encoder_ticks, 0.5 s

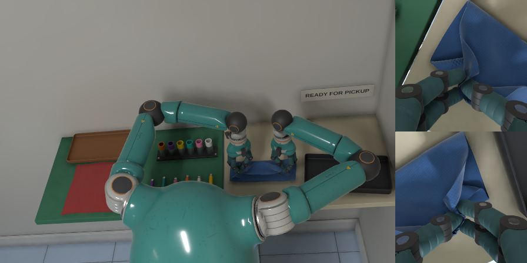R joints 84 73 -51 122 -88 98 -4, 422 -222 64, -1 -2 -100, -30 -95 2, 0, tips 0 -7 146, 12 4 148, -12 5 148. L joints 117 30 -78 100 -82 86 44, 395 -65 66, -1 2 -100, 63 -77 -2, 0, tips 0 8 146, 12 -4 147, -12 -4 148. Torso joints 420. Base. Camera -727 -372 1428, 66 26 -70, 23 -96 -14
3004,2879,1468,3435,1048,3160,1999,0,0,-7,146,12,4,148,-12,5,148,3376,2386,1155,3185,1109,3032,2552,0,0,8,146,12,-4,147,-12,-4,148,420,0,0,2048

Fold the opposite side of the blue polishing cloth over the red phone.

2937,2922,1447,3530,1002,3096,1687,0,0,5,141,12,-6,143,-12,-5,143,3340,2352,1134,3248,1052,3010,2292,0,0,-3,141,12,5,143,-12,7,143,420,0,0,2048
